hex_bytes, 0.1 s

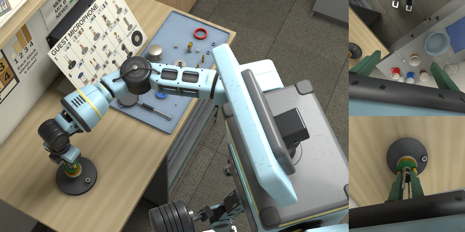R -354 1322 571, 0 100 1, 86 0 -51, 16. L -3 1010 221, 0 100 0, 24 0 -97, 110. Base. Camera 1464, 1 87 49, 100 -1 0

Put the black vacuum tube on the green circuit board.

800800800800800800FEE800800800800800800000800800800
